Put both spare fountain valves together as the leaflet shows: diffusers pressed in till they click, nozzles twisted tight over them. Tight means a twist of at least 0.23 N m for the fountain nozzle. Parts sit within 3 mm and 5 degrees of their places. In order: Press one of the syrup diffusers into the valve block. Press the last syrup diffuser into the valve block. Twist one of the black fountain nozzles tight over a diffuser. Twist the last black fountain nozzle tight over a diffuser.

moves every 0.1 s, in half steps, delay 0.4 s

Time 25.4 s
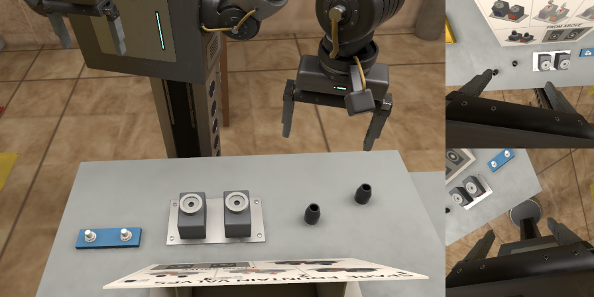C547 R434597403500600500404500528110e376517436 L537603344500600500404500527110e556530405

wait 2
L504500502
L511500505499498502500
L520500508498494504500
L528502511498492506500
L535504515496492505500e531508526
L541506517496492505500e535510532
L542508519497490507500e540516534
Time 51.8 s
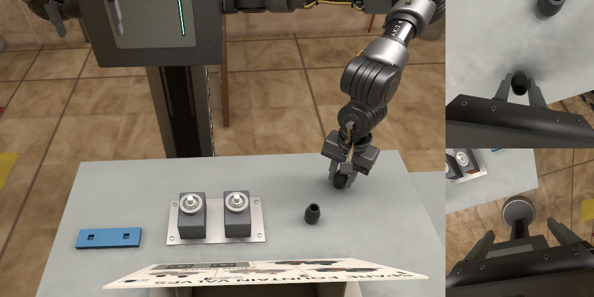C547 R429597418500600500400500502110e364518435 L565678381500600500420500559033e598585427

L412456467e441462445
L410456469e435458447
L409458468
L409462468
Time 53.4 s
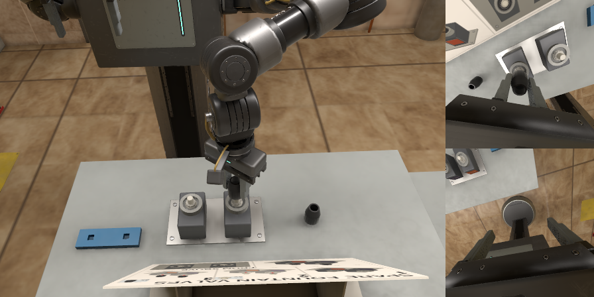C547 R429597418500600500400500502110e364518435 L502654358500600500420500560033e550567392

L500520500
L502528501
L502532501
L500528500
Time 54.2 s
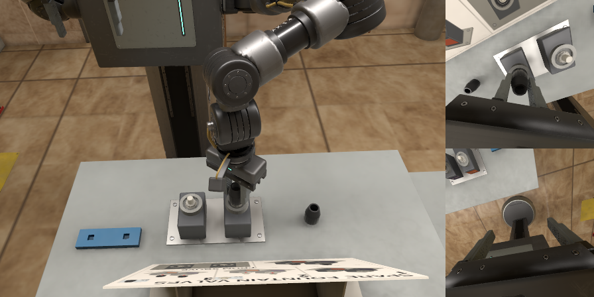C547 R429597418500600500400500502110e364518435 L502661358500600500420500560033e550570391

L500506500500600500500
L500506500500610500500e489484501
L500506500500616500500
L500504500500618500500
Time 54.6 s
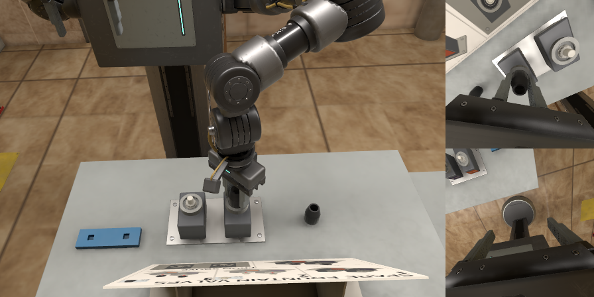C547 R429597418500600500400500502110e364518435 L502662358500600500435500576033e550571390

L500504500501616498500e485480503
L500504500501606498500
L500502500500588500500e498502499
L500500500500560500500
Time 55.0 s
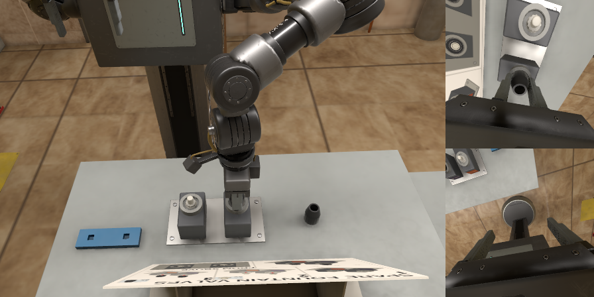C547 R429597418500600500400500502110e364518435 L502663358500600500508500600033e548568391

L500496500500530500500
L500492500
hold
hold
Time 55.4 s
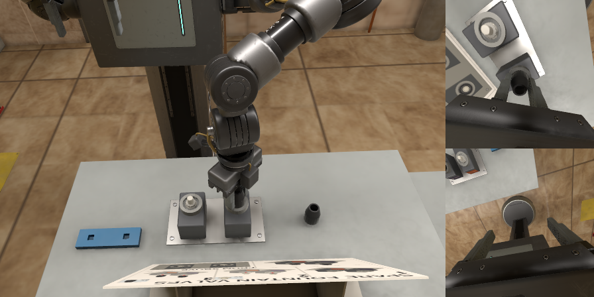C547 R429597418500600500400500502110e364518435 L502663358500600500570500572034e547566391

hold
L500496500500510500500
L500498500500518500500
L500500500500516500500
hold
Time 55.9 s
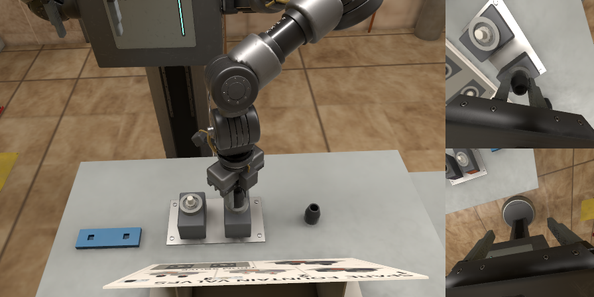C547 R429597418500600500400500502110e364518435 L503663358500600500575500566033e547566391

hold
L500500500500504500514
hold
hold
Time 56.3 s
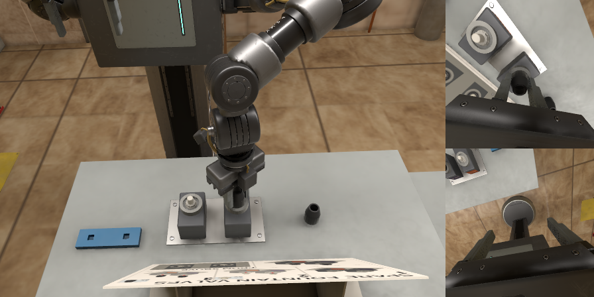C547 R429597418500600500400500502110e364518435 L502663358500600500580500561033e547566391

hold
hold
hold
hold
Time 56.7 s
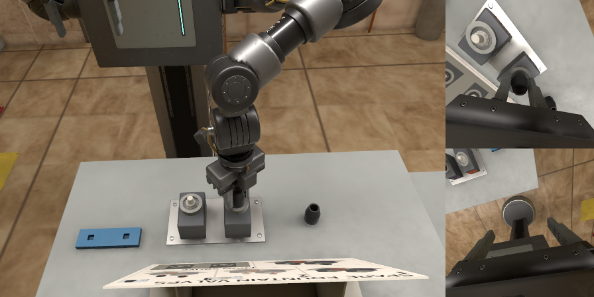C547 R429597418500600500400500502110e364518435 L502663358500600500580500560041e547566391

hold
L502482497500500500509
L510466490
L531462473
L555472459
L577494469e541512512
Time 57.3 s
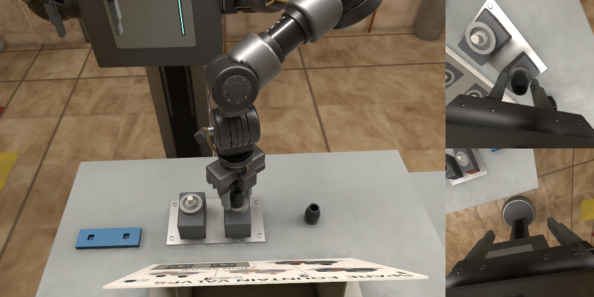C547 R429597418500600500400500502110e364518435 L503663358500600500581500559047e547565391

L594514489e563528516
L598528507e571528522
L596532516e570528526
L591534522e571536529
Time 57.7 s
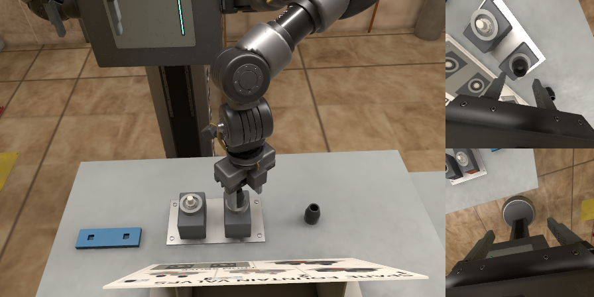C547 R429597418500600500400500502110e364518435 L508656353500600500581500559056e549562394

L587534524e567536531
L571528519e552526527
L555520514
L528512509
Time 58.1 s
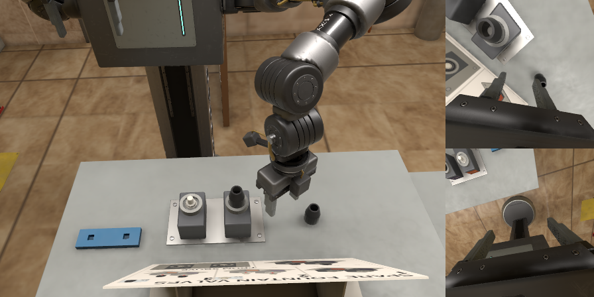C547 R429597418500600500400500502110e364518435 L529661353500600500581500559056e563568398

L508504503
hold
hold
hold
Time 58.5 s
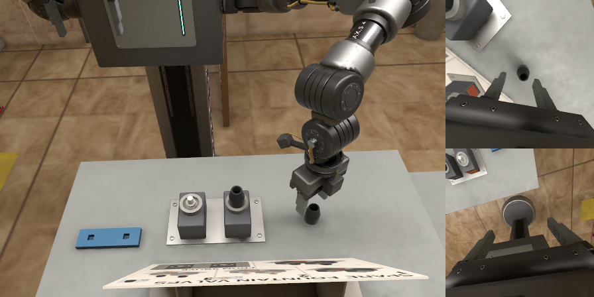C547 R429597418500600500400500502110e364518435 L544667357500600500581500559056e575574404

L500514500
L500530500
L499544502
L499550502500500500491e505544491
